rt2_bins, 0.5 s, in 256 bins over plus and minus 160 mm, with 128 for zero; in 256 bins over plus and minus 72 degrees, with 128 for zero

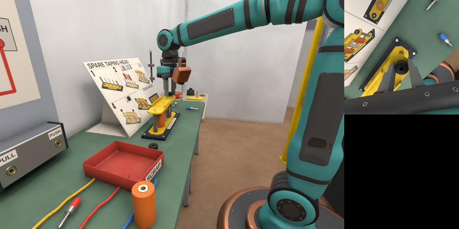R 552 -223 118, 0 0 -100, -66 -76 0, 28. Camera 377 552 303, 19 -92 -35, -98 -21 0

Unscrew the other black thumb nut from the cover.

0 128 128 128 128 128 129 154
